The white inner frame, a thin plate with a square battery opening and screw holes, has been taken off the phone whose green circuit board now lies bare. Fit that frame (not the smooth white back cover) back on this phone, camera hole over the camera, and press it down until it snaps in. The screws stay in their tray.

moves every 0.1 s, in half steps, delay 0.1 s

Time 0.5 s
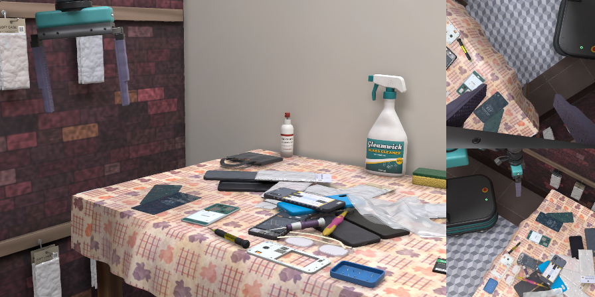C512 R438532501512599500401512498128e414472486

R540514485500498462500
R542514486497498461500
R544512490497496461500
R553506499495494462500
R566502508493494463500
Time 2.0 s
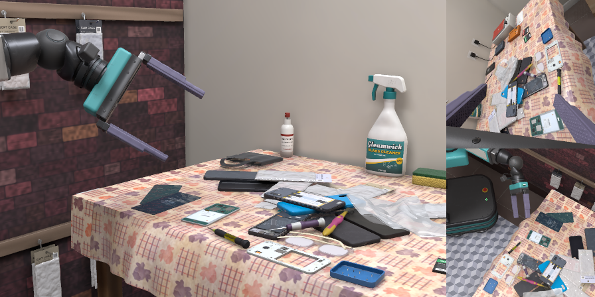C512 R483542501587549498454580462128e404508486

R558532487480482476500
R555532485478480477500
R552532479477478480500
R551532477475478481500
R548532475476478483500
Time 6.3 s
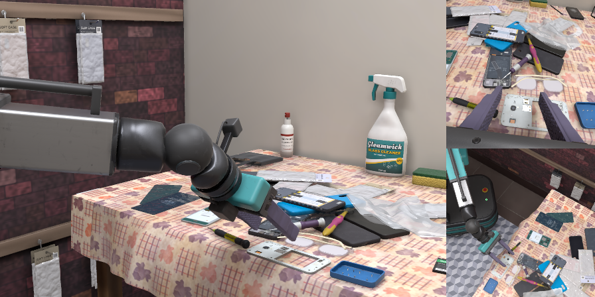C512 R522584478552564556573500432070e461537434

R503526501
R501520502
R500516500
hold
R502506499
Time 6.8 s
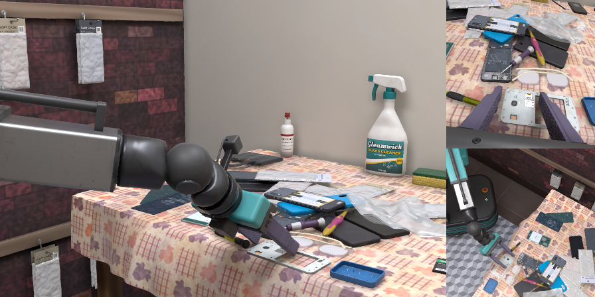C512 R522590478552564556573500432070e462542434

hold
hold
R502504499498500501495
R502502499498500501483
hold
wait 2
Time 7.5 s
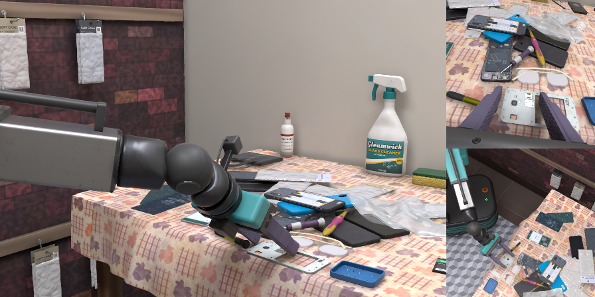C512 R522590478552564556573500432070e462542434

hold
hold
hold
R501496502500500500493
R501488502500500500504
R503478501
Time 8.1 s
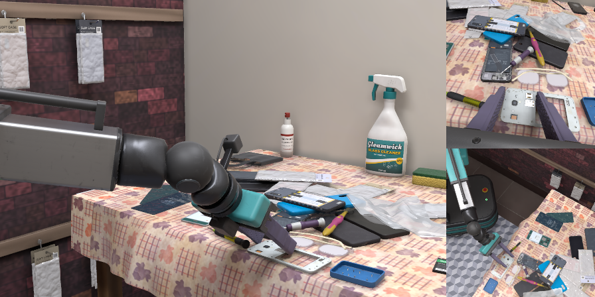C512 R522589478552564556573500432059e462541434

R502472499
R502472499
R502476499
R501486502
hold
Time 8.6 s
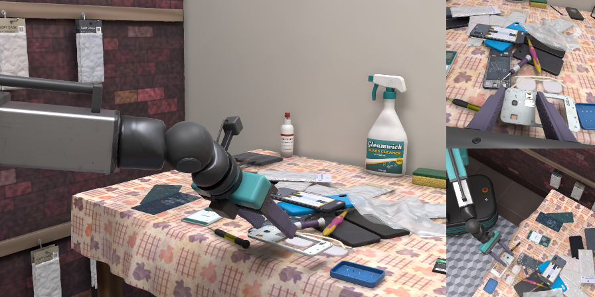C512 R522582478552564556573500432059e462535434

hold
hold
R502498504505504496500
R501494511511508490500
R498488519516514483500
R499484525519518480500
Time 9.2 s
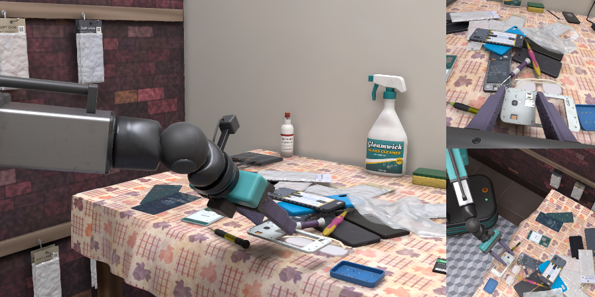C512 R522581479556560557571500430059e459536435

R498482532521522479500
R497484535522524481500
R497484539520526481500
R497486544518526482500
R498488550517528485500
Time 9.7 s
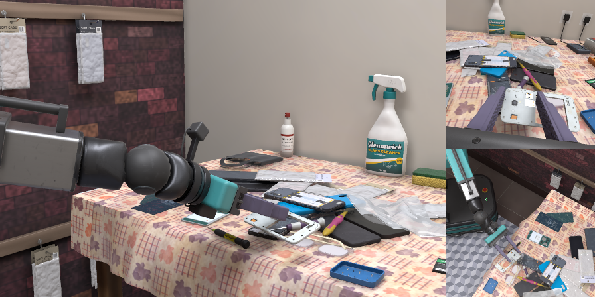C512 R521576487576538552556502417059e445544444

R497492553516530488500
R497494557515534490500
R496496560514534493500
R497500562511536499500
R496502560508536503500
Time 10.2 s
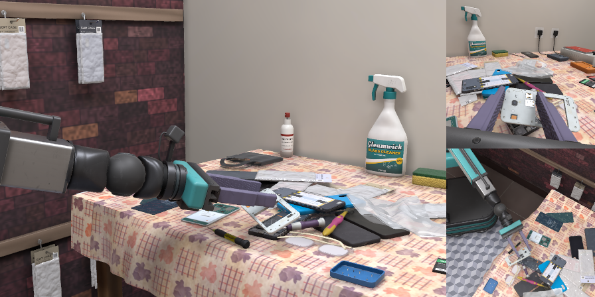C512 R520573502592523533531510405059e435551468

R497506557507536505500
R498508555507534510500
R498512552506534513500
R499512549503534516500
R499514545502532519500
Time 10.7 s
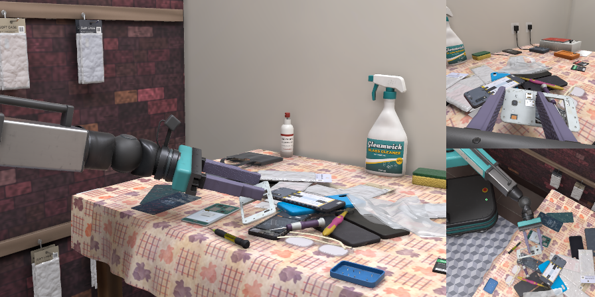C512 R518575517596528503498517402059e433550499

R500516540501530520500
R500516536500530522500
R500518533499530525500
R500518533499528525500
R501518529499526525500
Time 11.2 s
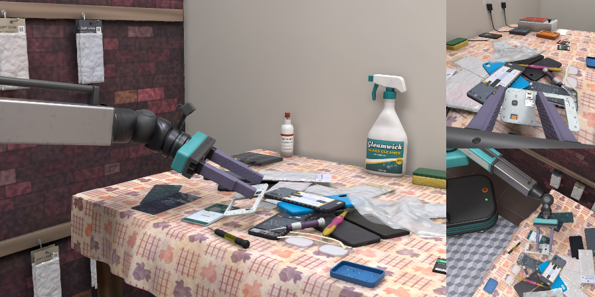C512 R518578527586545477468515407059e441543526

R501518524498526528500
R502520521498524528500
R502516517497518521500
R501512511499512516500
R500508504500506509500
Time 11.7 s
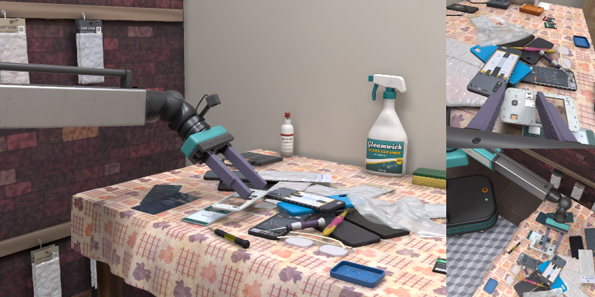C512 R518582534567562459446503416059e454537544

R503504501
hold
hold
R486500511
R466496526
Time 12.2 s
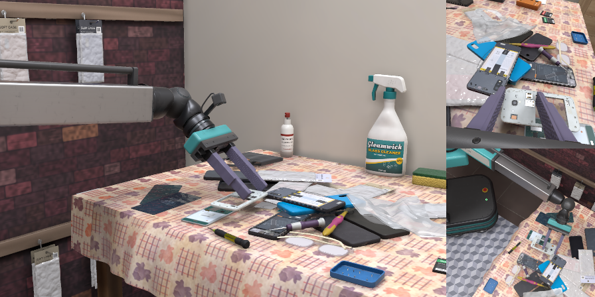C512 R517583534563565457444501417059e457536546

R442496541
R431500547498500501500
R438506541
R457508530
R481506516
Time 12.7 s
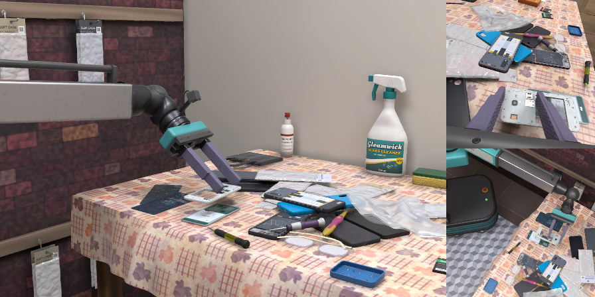C512 R502582545564564457444500417059e444535555

R495504504
hold
hold
hold
R503504483
R506504466
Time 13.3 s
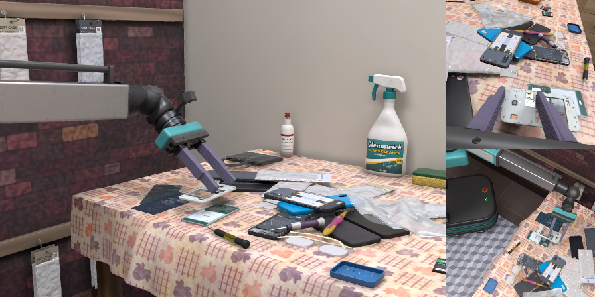C512 R501583545563564457444500417059e442536556

R509508449
R509510445
R507516450
R506520462
R505522478
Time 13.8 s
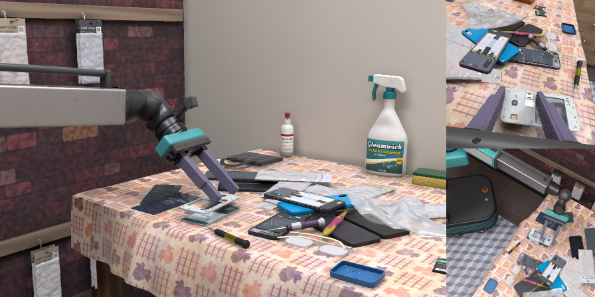C512 R502585533563564457444500417059e442537545

R503518492
R502516499
R503514501
hold
hold
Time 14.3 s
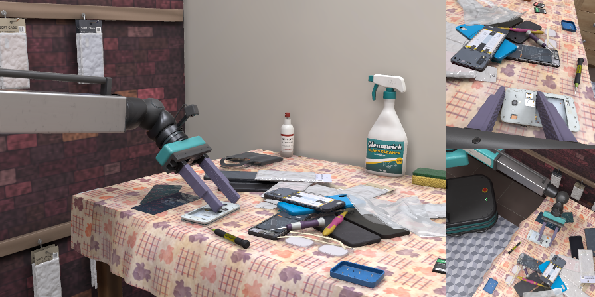C512 R503589531563564457444500417059e443541542

hold
R500502500500500500510
hold
hold
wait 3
R503500501500500500540
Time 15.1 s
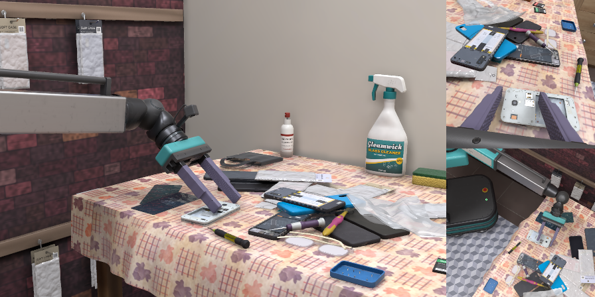C512 R502589531563564457444500417069e442541542

R503496501500500500540
R495492494500500500520
R482490482
R471494472
R464500466
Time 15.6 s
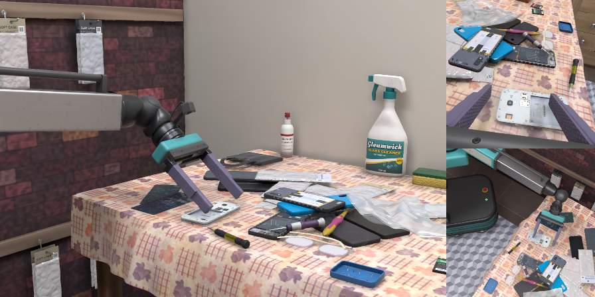C512 R500587529564564457444500417110e441539541

R471506472
R487508486
R499512498
R503514501
R503514501
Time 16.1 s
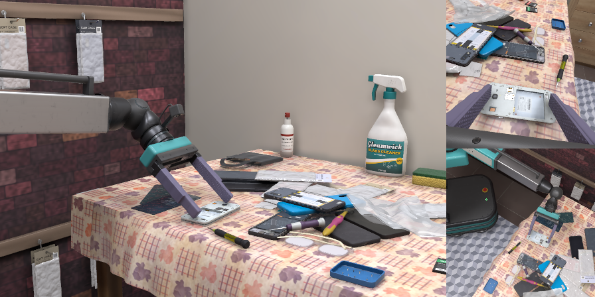C512 R495588524564564457444500417110e435540535

R501516502
R501522502
R502526499
hold
R503526501
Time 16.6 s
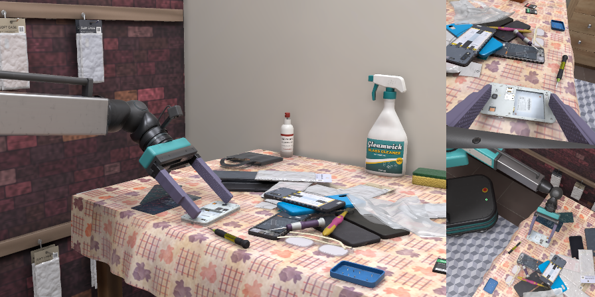C512 R495588524565563456444500417110e435541536

hold
R501526502
hold
R501524502
R503518501
R503510501
R503502501
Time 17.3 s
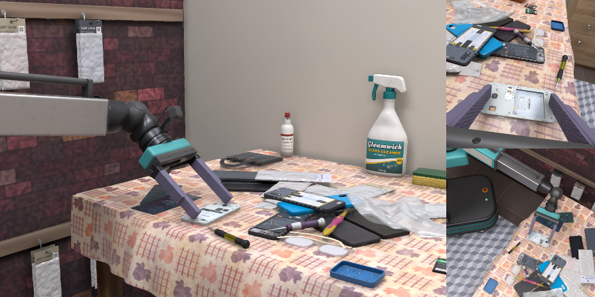C512 R495588524565563456444500417110e434542536

R504496503502500504462
R514494515
R523496529
R527502538
R525506537
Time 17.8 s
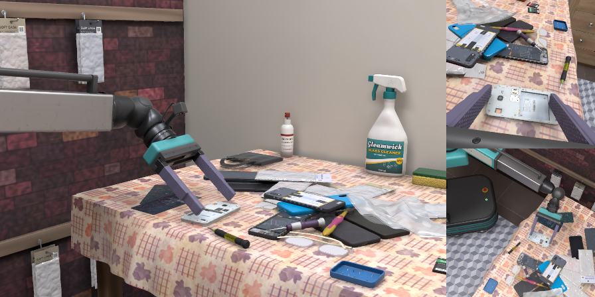C512 R497587527563564457444500417110e437539539

R516508523
R508512507502500499495
R503510501
R502508499
hold
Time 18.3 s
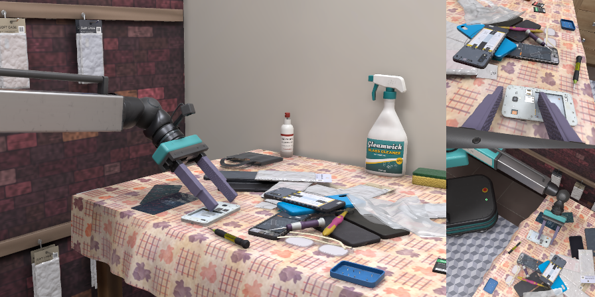C512 R500588532563564457443500417067e441541543

R500504500500498500487
hold
hold
hold
R503502501498500501493
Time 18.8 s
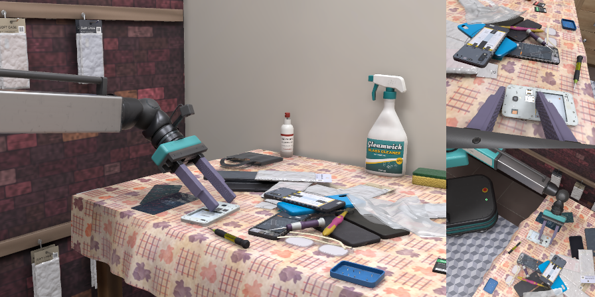C512 R500589532564564458444501417059e440541543

R503498501500500500504
R502496499
R502494499
hold
hold
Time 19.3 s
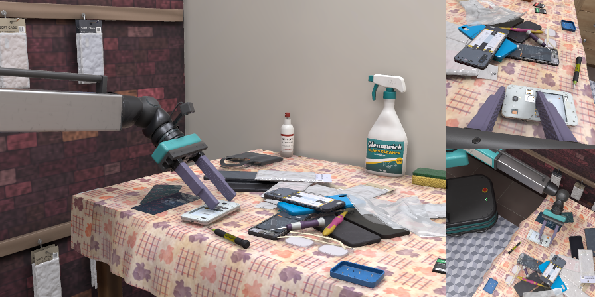C512 R500587532564564458444501417059e440540543

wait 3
R500504500
R500506500
R503508501
R503508501498500501513
hold
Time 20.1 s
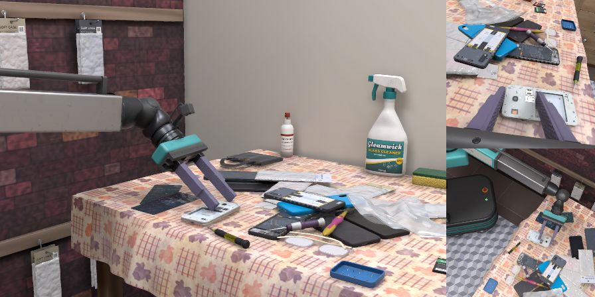C512 R500588532564564458444501417059e440540543

hold
hold
R500500500
R500484500
R497462504500500500540
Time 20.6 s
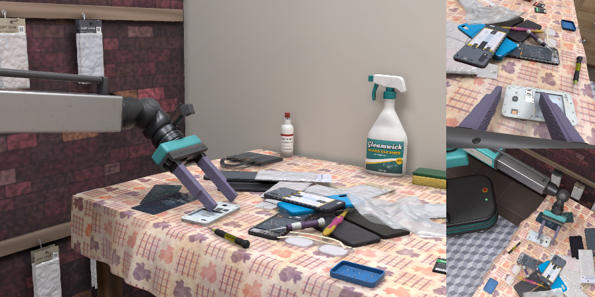C512 R500588532564564457444500417072e440541543

R490440507500500500540
R480424514500500500522
R468420522
R462426527
R466448526
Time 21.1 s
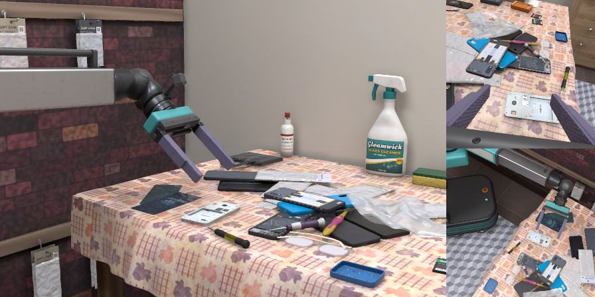C512 R495570536564564457444500417115e436526546

R474468519
R487486511
hold
hold
hold
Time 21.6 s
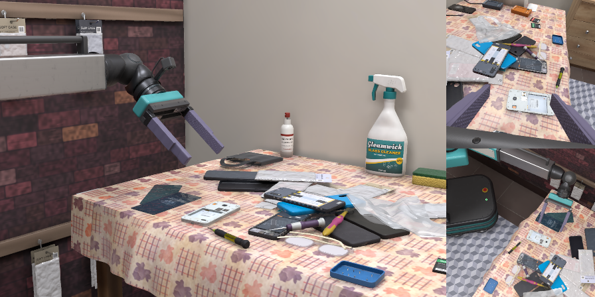C512 R490563539564564457444500417115e431519549

hold
hold
hold
hold
hold
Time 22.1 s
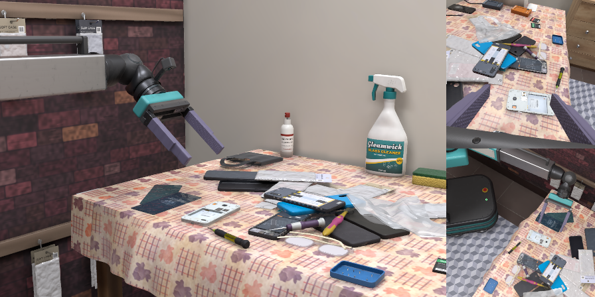C512 R490563539564564457444500417115e431519549

done
